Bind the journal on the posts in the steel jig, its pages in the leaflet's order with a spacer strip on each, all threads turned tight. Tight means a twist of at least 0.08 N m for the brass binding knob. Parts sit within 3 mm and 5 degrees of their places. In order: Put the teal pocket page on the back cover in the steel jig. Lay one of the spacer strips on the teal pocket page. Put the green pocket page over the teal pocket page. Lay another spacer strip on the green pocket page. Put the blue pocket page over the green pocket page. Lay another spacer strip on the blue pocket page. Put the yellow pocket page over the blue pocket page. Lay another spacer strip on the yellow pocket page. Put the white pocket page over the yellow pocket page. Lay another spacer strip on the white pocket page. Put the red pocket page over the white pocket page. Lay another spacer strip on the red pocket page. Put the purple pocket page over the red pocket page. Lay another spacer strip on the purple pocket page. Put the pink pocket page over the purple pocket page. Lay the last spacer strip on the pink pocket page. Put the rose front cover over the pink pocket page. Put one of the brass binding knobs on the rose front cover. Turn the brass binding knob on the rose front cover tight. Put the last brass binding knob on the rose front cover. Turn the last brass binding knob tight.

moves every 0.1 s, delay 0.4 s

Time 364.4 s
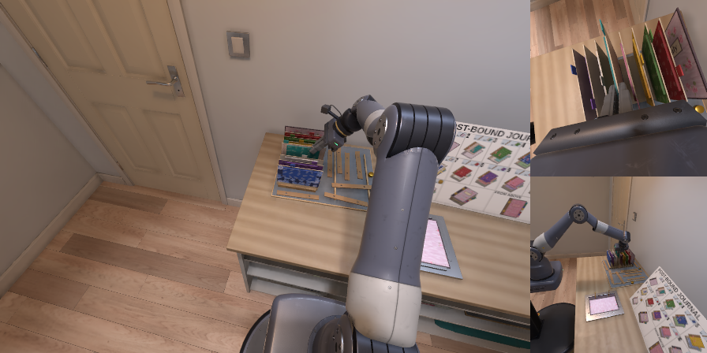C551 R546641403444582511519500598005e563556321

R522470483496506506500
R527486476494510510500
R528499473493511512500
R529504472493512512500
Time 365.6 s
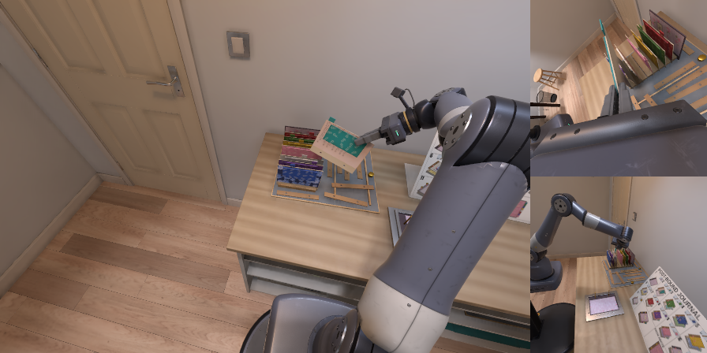C551 R576617381425563519546530583005e580546303

R529507474492512512500
R528507475492512511500
R528509474492512511500
R528509474493512511500
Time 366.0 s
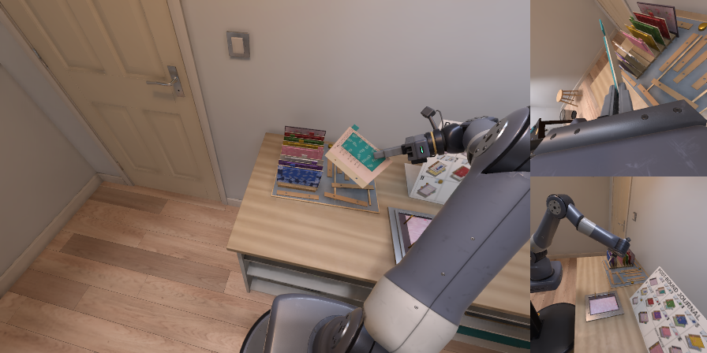C551 R588620369419552526553548570005e588548298

R528509474493512511500
R528510475493511511500
R529512475492512511500
R529513474492512511500
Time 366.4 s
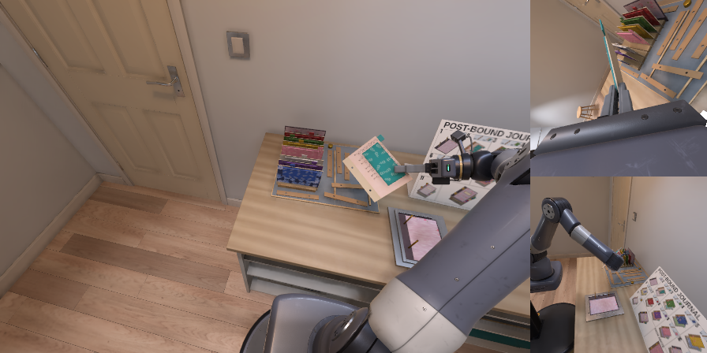C551 R601624358417541536555565552005e598551292

R529513474493512511500
R529515475493512511500
R528516476493511511500
R529517476493511511500
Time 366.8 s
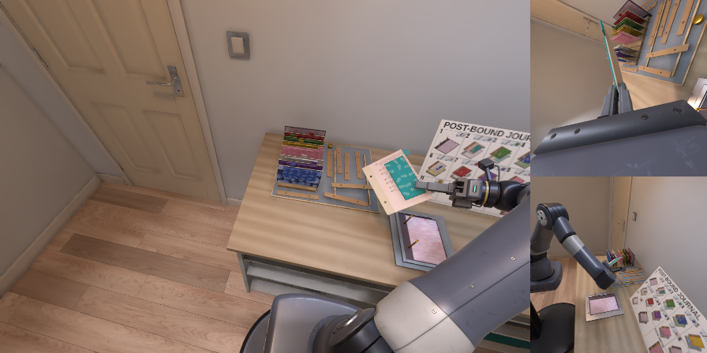C551 R614629348418532547551579534005e607556286

R530518475492512511500
R529519475492512511500
R525517478493511510500
R522515481494510509500
